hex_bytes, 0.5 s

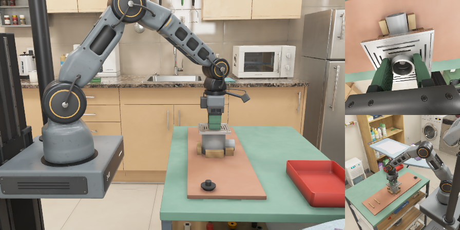R 138 285 992, -1 100 0, -5 0 -100, 39. Base. Camera 399, 0 25 97, 100 1 0

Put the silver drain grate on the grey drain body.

7FE7FC80780080080076B800800800
